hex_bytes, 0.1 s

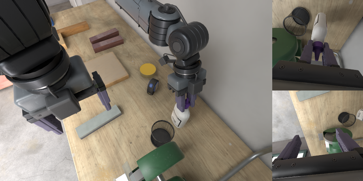R -125 262 125, 0 100 0, 88 0 48, 94. L 138 409 220, 14 95 -29, 90 0 43, 28. Camera 1478, -4 82 57, 100 5 0

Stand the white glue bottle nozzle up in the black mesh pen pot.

8008008008008008000007A07CD70580E80581AC31
